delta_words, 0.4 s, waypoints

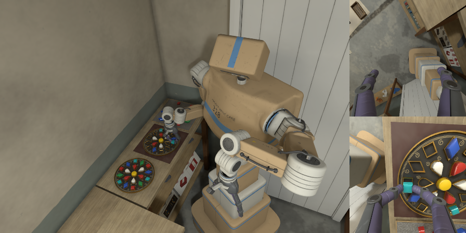R -153 1191 1110, 1 100 0, -89 1 46, 16, tips 0 -16 145, 0 16 146. L 96 891 509, 0 100 0, -53 0 85, 126, tips 0 75 146, 0 -74 147. Base. Camera 2001, -8 66 75, 99 12 0

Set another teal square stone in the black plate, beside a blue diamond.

R down 3 away 1 close 14t500510496i500485494 L right 0 B500500500
